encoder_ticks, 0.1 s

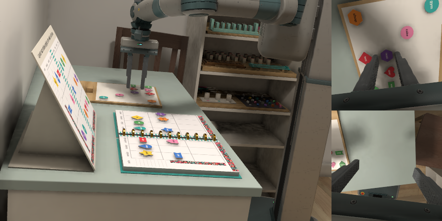R joints 100 16 -87 87 -80 96 -108, 624 -16 232, 0 0 -100, 0 -100 0, 128. L joints 96 51 -109 110 88 -75 -19, 565 293 41, 0 0 -100, 98 22 0, 39. Torso joints 677. Base. Camera 300 2033 478, 8 -96 -28, -99 -12 11
3191,2227,1057,3035,1134,3143,817,128,3137,2628,806,3300,3049,1197,1837,39,677,0,0,2048

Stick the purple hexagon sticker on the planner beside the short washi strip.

3191,2227,1057,3034,1133,3143,816,128,3130,2627,805,3299,3042,1203,1837,39,677,0,0,2048
